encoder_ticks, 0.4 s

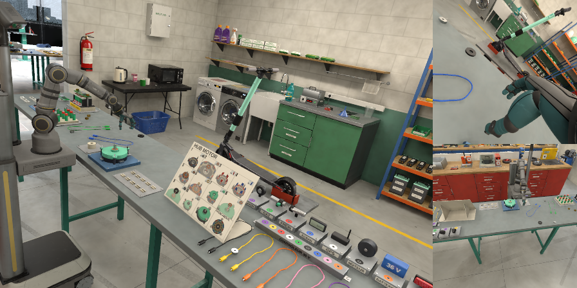R joints 35 6 27 117 -4 20 1, 503 -58 145, 1 -1 -100, 99 -13 1, 60, tips 13 3 105, 18 76 106, 4 76 105. Torso joints 553. Base. Camera -482 -1638 773, 72 61 -34, 68 -72 15
2451,2114,2351,3384,1998,2274,2064,60,13,3,105,18,76,106,4,76,105,553,0,0,2048

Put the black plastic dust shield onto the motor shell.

2450,2115,2351,3384,1996,2273,2066,60,13,3,105,18,76,106,4,76,105,553,10,8,2048
